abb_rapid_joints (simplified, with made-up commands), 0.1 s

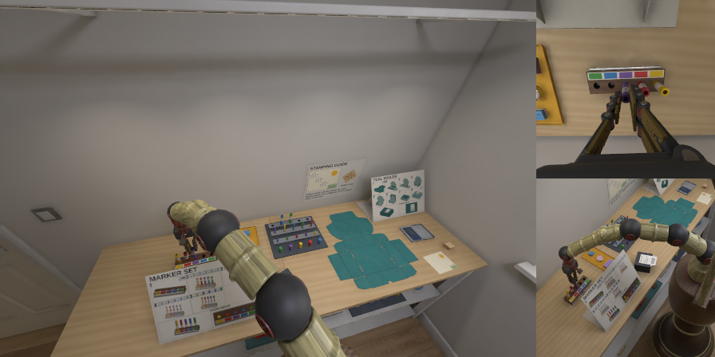R joints -24 53 18 53 0 55 29, 741 322 123, 1 0 -100, 8 100 1, 15. Torso joints 360. Base. Camera 63 166 1015, 75 -28 -60, -35 -94 1
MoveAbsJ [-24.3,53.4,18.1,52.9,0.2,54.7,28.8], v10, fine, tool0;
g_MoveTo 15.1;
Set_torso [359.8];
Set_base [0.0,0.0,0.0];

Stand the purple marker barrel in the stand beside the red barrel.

MoveAbsJ [-24.3,53.5,18.2,52.9,0.1,54.5,28.9], v10, fine, tool0;
g_MoveTo 0.3;
